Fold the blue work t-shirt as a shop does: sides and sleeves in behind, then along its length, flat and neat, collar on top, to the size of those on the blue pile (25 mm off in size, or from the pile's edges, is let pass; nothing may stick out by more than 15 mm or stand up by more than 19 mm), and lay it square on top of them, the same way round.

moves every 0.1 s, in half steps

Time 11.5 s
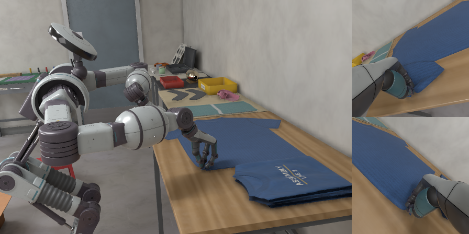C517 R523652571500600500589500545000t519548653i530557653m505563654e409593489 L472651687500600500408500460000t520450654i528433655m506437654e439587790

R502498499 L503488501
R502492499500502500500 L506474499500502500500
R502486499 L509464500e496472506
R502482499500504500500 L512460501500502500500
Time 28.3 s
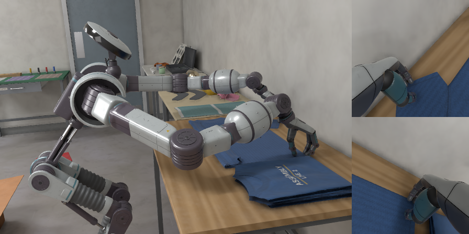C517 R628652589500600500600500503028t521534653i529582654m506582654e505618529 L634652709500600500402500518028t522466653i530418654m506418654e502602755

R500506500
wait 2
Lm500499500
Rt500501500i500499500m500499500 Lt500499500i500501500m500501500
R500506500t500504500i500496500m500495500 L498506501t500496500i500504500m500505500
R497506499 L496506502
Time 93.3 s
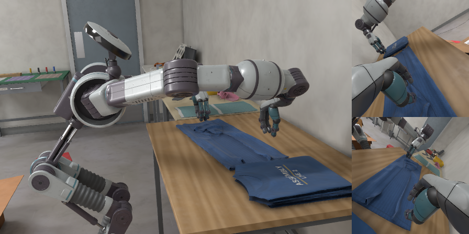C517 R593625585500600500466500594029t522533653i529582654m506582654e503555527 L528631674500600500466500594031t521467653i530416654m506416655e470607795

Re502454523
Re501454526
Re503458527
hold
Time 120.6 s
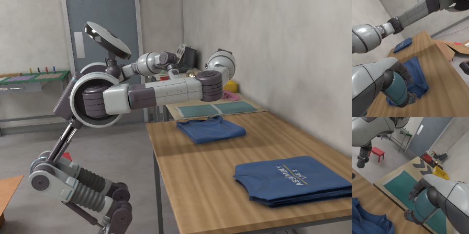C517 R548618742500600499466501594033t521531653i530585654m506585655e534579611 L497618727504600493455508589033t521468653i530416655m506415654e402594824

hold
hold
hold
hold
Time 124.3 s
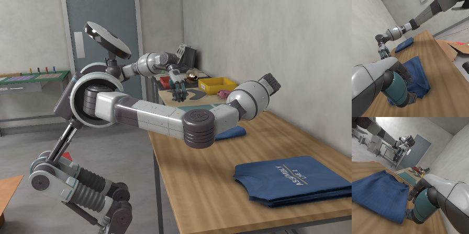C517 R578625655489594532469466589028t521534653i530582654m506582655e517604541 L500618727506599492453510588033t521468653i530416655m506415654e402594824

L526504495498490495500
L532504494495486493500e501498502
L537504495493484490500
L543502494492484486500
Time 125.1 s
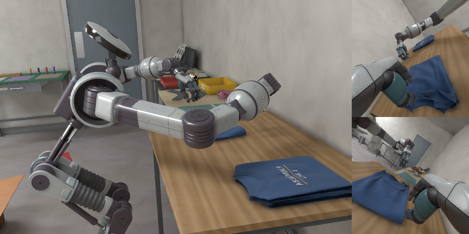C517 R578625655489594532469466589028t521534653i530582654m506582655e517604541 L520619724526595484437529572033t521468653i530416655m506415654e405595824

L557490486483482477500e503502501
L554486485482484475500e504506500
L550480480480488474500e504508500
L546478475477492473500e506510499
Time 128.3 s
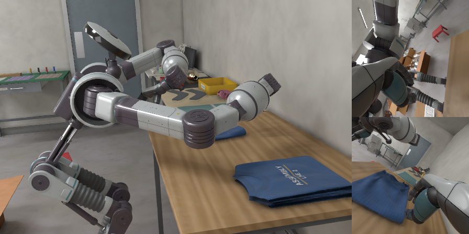C517 R578625655489594532469466589028t521534653i530582654m506582655e517604541 L457622667465589470583515447033t521468653i530416655m506415654e486555774

L523512538530534478500e519440439
L526508534529530481500e514444443
L527502532527528482500e510444448
L526498528523526483500e507452451
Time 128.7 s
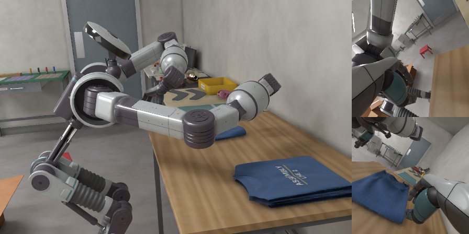C517 R578625655489594532469466589028t521534653i530582654m506582655e517604541 L463624676474596495572516433033t521468653i530416655m506415654e489544762

L524496524521522484500e505458456
L520496520518518487500e503464462
L518494516517514490500
L516494512514512492500
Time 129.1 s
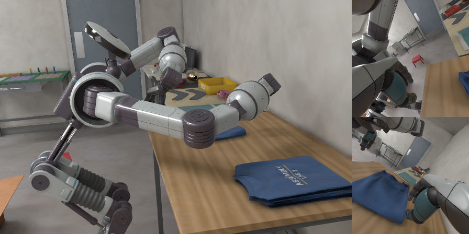C517 R578625655489594532469466589028t521534653i530582654m506582655e517604541 L468623681483598511565520427033t521468653i530416655m506415654e490536755

L513494510510510493500
L510496507508506494500
L504498505
hold
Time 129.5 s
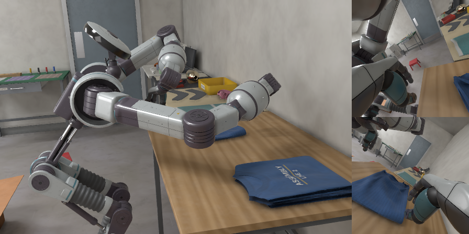C517 R578625655489594532469466589028t521534653i530582654m506582655e517604541 L470622683486598516563521425033t521468653i530416655m506415654e490534752

L500500500500502500500
hold
hold
L500500500
R499500503
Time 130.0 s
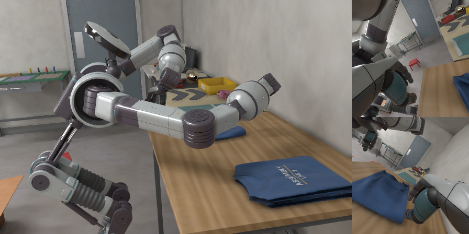C517 R578625655489594532469466589028t521534653i530582654m506582655e517604541 L470622682487598516562521425033t521468653i530416655m506415654e490534752

R496500506501498502500 B502500498
R493500510 B504500496
R492502512500498500500 B505500494
R488502516 B506500493
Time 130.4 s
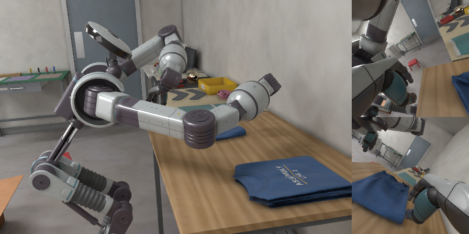C517 R578625655488594532469466589028t521534653i530582654m506582655e518604541 L472622682487598516561521424033t521468653i530416655m506415654e492534751

R485500520500496500500 B507500492
R482500523500496500500e506496508 B508500491
R481502526500496500500e505494507 B509500490
R479500527500496500500 B511500488
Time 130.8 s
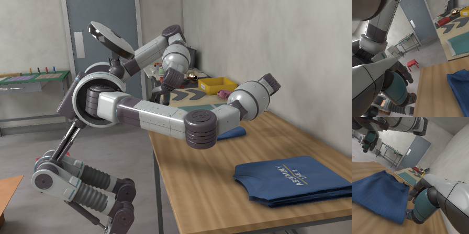C517 R578625655489594532469466589028t521534653i530582654m506582655e519604539 L476622680487598517559521422033t521468653i530416655m506415654e498534748

R476500530500494500500 B512499487
R475500533500494500500 B513499486
R472500536501494502500 B513500485
R469500538501494502500 B514500484
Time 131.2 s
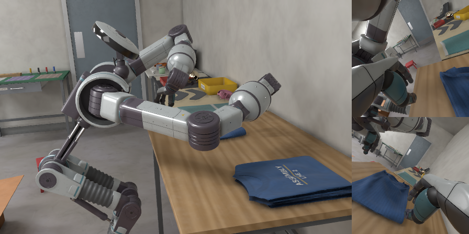C517 R578625655488594532469466589028t521534653i530582654m506582655e521605537 L483622677488598517556521420033t521468653i530416655m506415654e508534744

R468500541500492500500e508498514 B515500484
R468500541500492500500e508496512 B516499483
R468500542500494500500e508502514 B516499482
R467500543500492500500e510504517 B517500482
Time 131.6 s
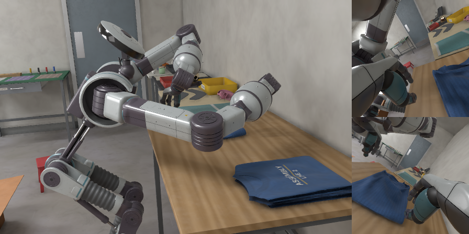C517 R578625655489594531469467589028t521534653i530582654m506582655e524605534 L491622673489598518552521417033t521468653i530416655m506415654e519534738

R465500544500492500500e509504516 B517500482
R466500546500492500500e513500518 B517500481
R465500544501492502500 B517499481
R465498544503492501500 B517499481
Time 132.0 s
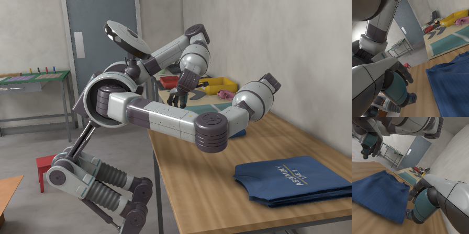C517 R578625655488594531468467589028t521534653i530582654m506582655e528605531 L499622668490598518547521414033t521468653i530416655m506415654e531534732

R464502542502494499500 B517499481
R467502543500494500500 B516500481
R465500544500492500500e513498520 B516500482
R467500543500492500500e513496518 B516500483
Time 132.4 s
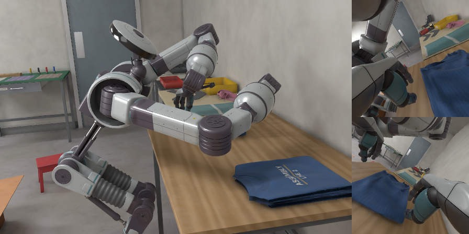C517 R578625655489594532469466589028t521534653i530582654m506582655e531606528 L507622662491598519542521412033t521468653i530416655m506415654e543534724

R470498540500494500500e512498517 B515500484
R471500537501494502500e512502517 B514499484
R472500534501494502500 B514499485
R473500532500494500500 B513500486
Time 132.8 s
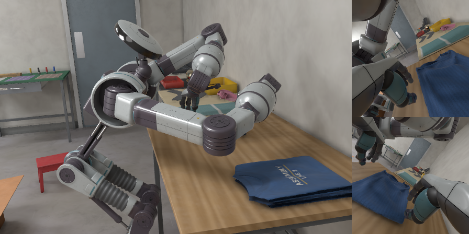C517 R578625655488594532469466589028t521534653i530582654m506582655e534606526 L514622657492598519538521410033t521468653i530416655m506415654e553534717

R474500531500494500500 B512500487
R478500529 B511500488
R481500526500496500500 B510500489
R481500522502496499500 B509500490
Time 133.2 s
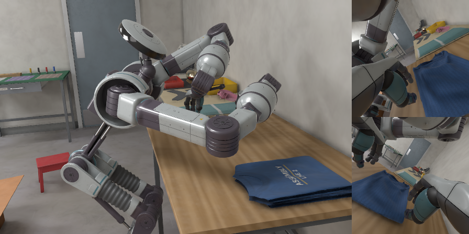C517 R578625655489594531469467589028t521534653i530582654m506582655e536606524 L519622653492598520535521409033t521468653i530416655m506415654e560534712

R485500520502496499500 B507499492
R488500516 B506500493
R489498514500498500500e504494505 B505500495
R493498510e503492503 B504500496
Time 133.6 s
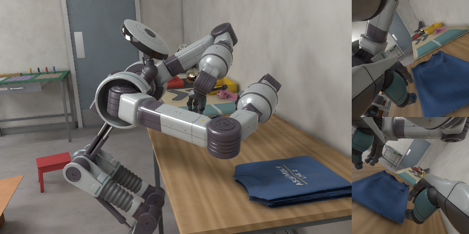C517 R578625654489594532469466589028t521534653i530582654m506582655e537606523 L522622650493598520533521408033t521468653i530416655m506415654e564534708

R496500506 B502500498
hold
hold
hold
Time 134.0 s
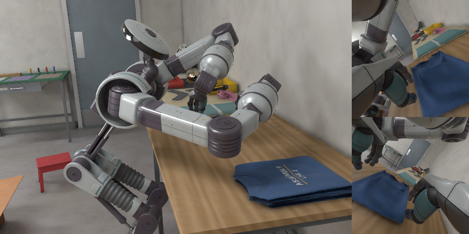C517 R578625655489594532469466589028t521534653i530582654m506582655e538606523 L522622650493598520532521408033t521468653i530416655m506415654e565534708

R499506503 L503506497
R498512505497500499500 L507512490t501494499i500504499m500502499
R498518510 L509518485503500501500t500499500i500501500m500501500
R497520512497500499500 L512522482t500496500i500502500m500501500
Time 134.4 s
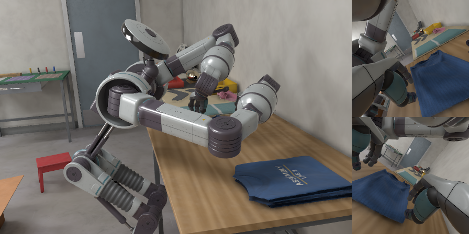C517 R577627656489594531469467589028t521534653i530582654m506582655e538607523 L523624648493598520532522408028t522465653i530418654m506416654e566536705

R495528513496500500500 L513528481t501491498i500506499m500503500
R495530513495500498500 L513532481503500501500t500501500i500499500m500499500
R497530512495498498500 L512532484i500499500m500501500
R498530510497498497500e505500507 L511532484502500499500
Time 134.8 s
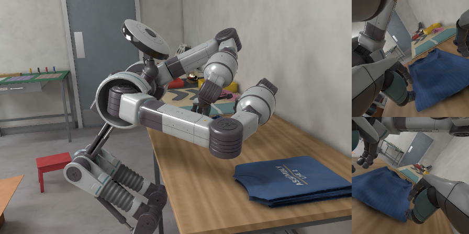C517 R576633658490596528468471590028t521534653i530582654m506582655e539608526 L526631644492597522532524408026t522464652i530418654m506417654e568541700

R497530508497500497500 L508534488502500499500e507516475
R498530505495500498500 L506534489503500501500
R499530503 L503534492
R499532503 L501536497
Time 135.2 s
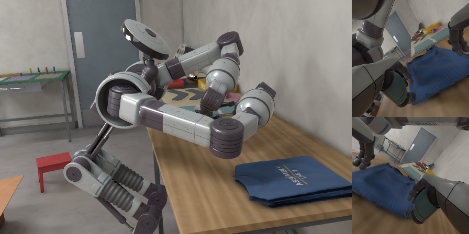C517 R576640660491596525467474591028t521534653i530582654m506582655e540609527 L527638642491597524532526409028t521466653i530418654m506418654e570546695

R501534502 L502536499500500500500
R500534500 L500536500
R499530498 L500534500
R500526500 L500530500
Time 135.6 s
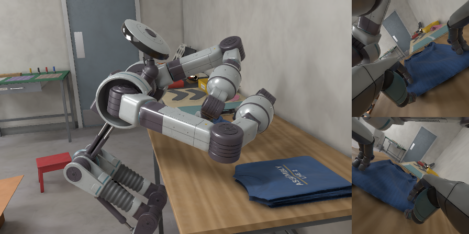C517 R576647660491596525467474591028t521534653i530582654m506582655e539613527 L527646642491597524532526409028t521466653i530418654m506418654e572551693

R500522500e499502498 L500524500e502508490
R500516500e499498498 L500516500e500504491
hold
L500502500
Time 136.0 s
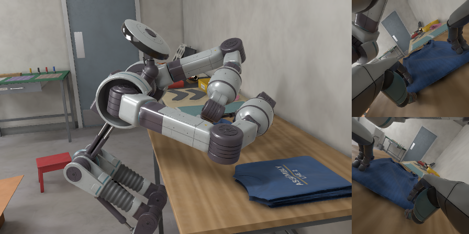C517 R576650660491596525467474591028t521534653i530582654m506583655e539614527 L527650642491597524532526409028t521466653i530418654m506418654e572553692

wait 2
Rm500499499
R500502500t500501500i500499500m500497499 Lt500499500m500501500
Rt500504500i500496500m500495500 L500502500t500496500i500504500m500504500
R500504500 L500504500
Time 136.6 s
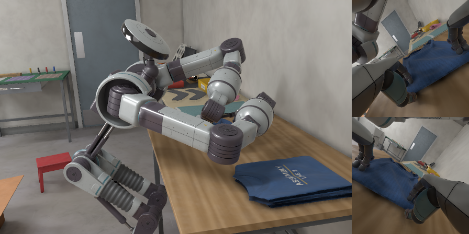C517 R576650660491596525467474591025t522535653i530581654m506581654e538614527 L527650642491597524532526409027t521465653i530418654m506419654e573553692

R500504500i500496500m500495500 Lt500496500m500504500
R498504501t500503500i500496500m500494500 L498502501t500497500i500504500m500505500
R499504503t500503500i500495500 L499502503t500497500i500504500
R499502503i500495500m500494500 L499502503t500497500i500504500m500505500
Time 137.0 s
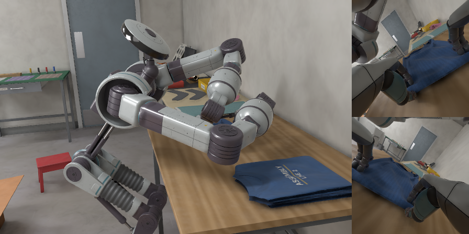C517 R576651660491596525467473591016t522539653i530576655m506575655e538615527 L527650642491597524532526409018t522461653i530423655m506424655e573553692

R501502502t500503500i500495500m500494499 L499502503t500497500i500505500m500505500
R499502503t500504500i500495500m500494499 L499502503t500496500i500505500m500505500
Ri500494500m500493499 Li500505500m500506500
R499502503t500505500i500494500 L500502504t500495500i500506500m500506499
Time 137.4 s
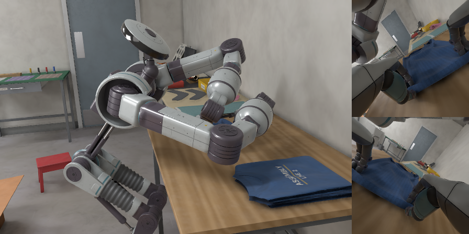C517 R576651661491596525467473591010t522541653i530571655m505571655e539615527 L527650643491597524532526409012t522460653i530427655m506427655e573553692

Rt500505500i500493500m500494500 Lt500495500i500506500m500507499
R501504502t500506499i500492499m500499499 Lt500494500i500507500m500507499
Rt500503499i500492498 Lt500498499i500508499
Rt501516495i500488495m501493497 Li500509498m500507499
